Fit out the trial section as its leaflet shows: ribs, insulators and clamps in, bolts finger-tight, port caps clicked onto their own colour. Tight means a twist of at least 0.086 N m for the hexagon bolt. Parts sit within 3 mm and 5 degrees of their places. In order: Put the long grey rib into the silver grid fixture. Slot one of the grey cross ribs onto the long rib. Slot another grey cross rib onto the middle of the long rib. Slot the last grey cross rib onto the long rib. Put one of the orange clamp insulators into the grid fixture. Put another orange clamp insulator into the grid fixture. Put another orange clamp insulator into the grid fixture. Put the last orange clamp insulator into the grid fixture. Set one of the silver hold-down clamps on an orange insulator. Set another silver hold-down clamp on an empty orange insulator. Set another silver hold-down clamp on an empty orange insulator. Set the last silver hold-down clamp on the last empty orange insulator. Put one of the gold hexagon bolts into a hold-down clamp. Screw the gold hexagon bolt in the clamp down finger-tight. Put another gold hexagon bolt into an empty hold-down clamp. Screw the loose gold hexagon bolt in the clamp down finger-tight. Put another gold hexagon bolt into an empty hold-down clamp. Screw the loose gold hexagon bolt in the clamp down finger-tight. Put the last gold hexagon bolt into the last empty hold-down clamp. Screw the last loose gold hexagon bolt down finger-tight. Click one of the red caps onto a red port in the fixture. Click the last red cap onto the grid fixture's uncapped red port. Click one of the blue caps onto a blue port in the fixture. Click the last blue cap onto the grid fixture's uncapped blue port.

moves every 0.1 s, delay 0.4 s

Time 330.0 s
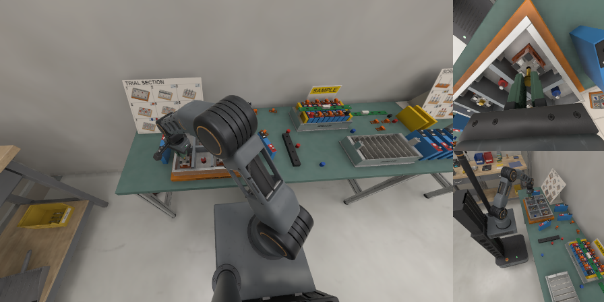C556 R445656346501600498409502542012e498559300 E495556

R500506500
R501506500
R501506500
R500505500
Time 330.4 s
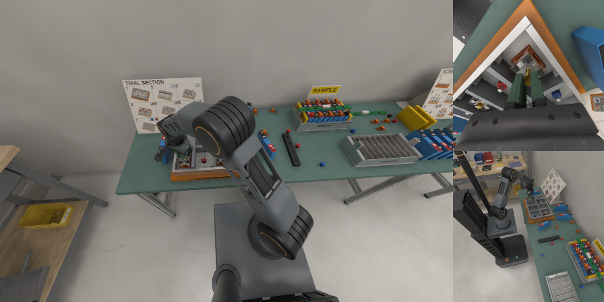C556 R445658346501600498409502542012e497560301 E495556

R500505500
R500506500
R500506500
R500506500
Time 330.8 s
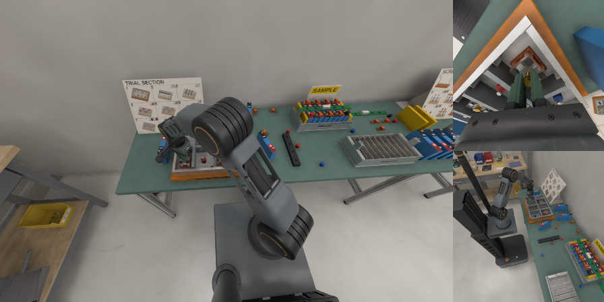C556 R445661346502600498409502542012e496561302 E495556

hold
hold
R500502500500517500500
R500502500500534499500
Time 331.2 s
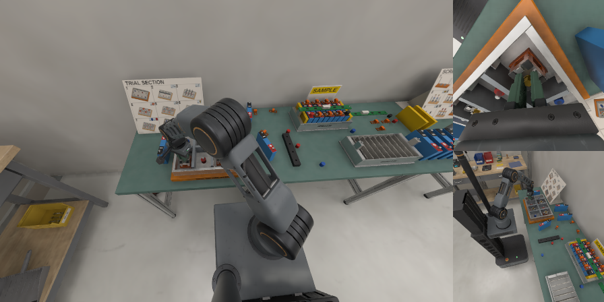C556 R445663346502600498409502542012e495562302 E495556

R500502500500547499500
R500502500501554499500
R500502500501557499500
R500502500501558499500
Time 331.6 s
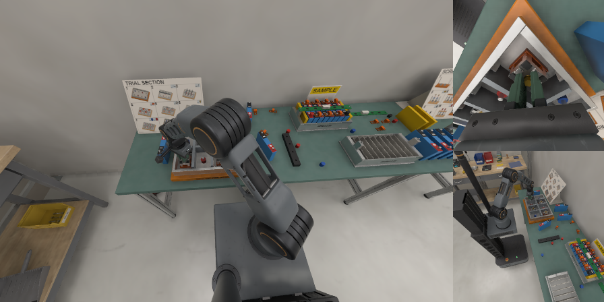C556 R445663346501600498417502556012e495562302 E495556

R500502500500558499500
R500502500500558499500
R500502500500558499500
R500502501501558499500
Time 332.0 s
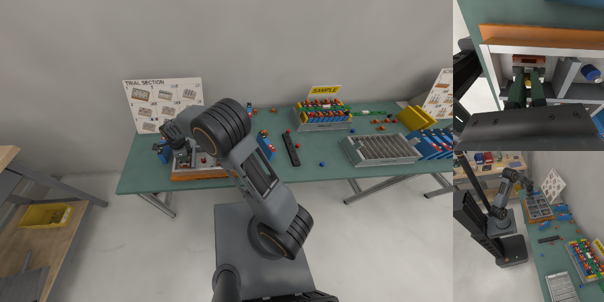C556 R445663346501600498479502598012e495562302 E495556

R500502501501559499500
R500502501501559499500
R500502501500558499500
R500502501501558499500
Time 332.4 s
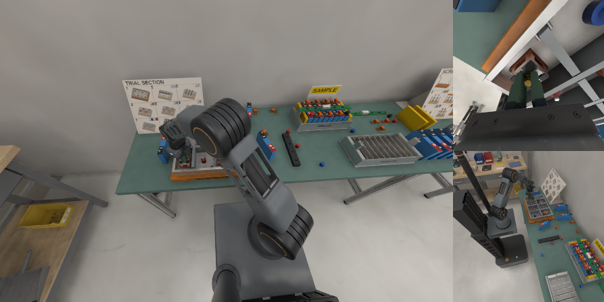C556 R445663346501600498558501581012e495562302 E495556

R500502501501558499500
R500502501501558499500
R500502501501558499500
R501502501501558499500
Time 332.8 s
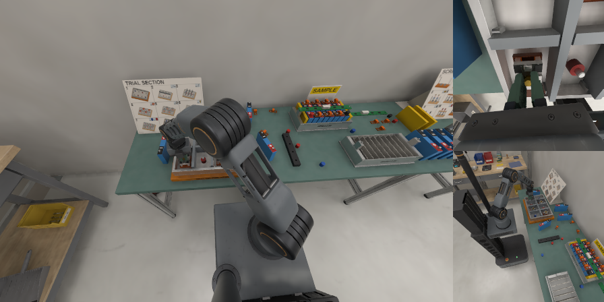C556 R445664346501600498599499511012e495562303 E495556

R501502501501558499500
R501502501500559499500
R501501501500559499500
R501501500501557498500
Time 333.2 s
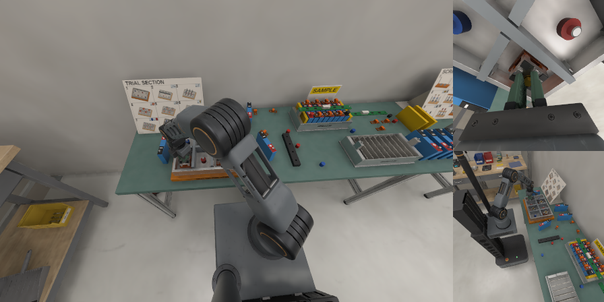C556 R445664346501600498575498434012e495562303 E495556

R501501500501551498500
R501501500500541499500
R501501500500525500500
hold
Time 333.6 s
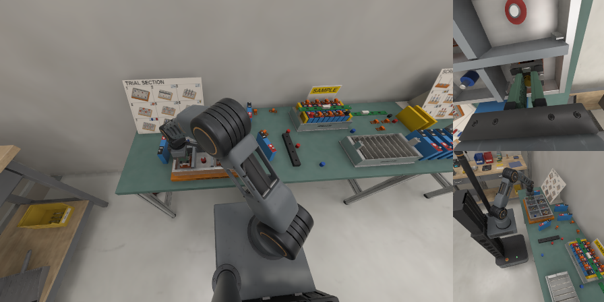C556 R445664346501600498500498400012e495562303 E495556

hold
hold
R500500500500500500500
hold
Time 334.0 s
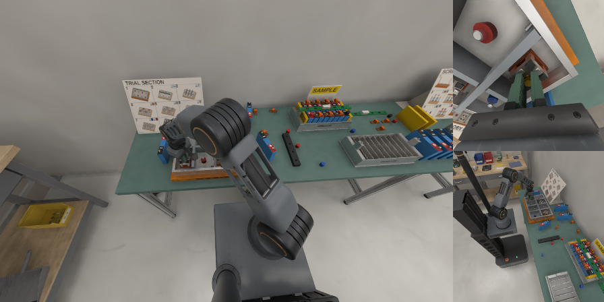C556 R445664346501600498453499412012e495562302 E495556

hold
hold
R500500500500500500510
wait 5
R501499500500497500500
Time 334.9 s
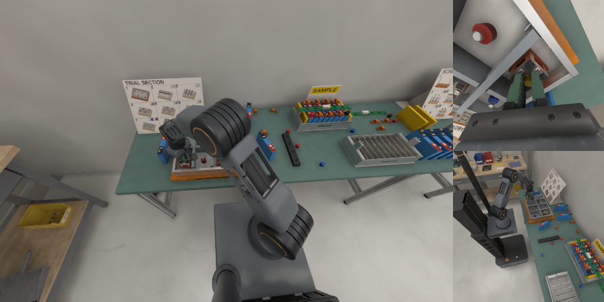C556 R445664346501600498452499412019e495562302 E495556

R501499500500489500500
R501498501500481500500
R500499500500473500500
R500499500499465500500
R500500500499454501500
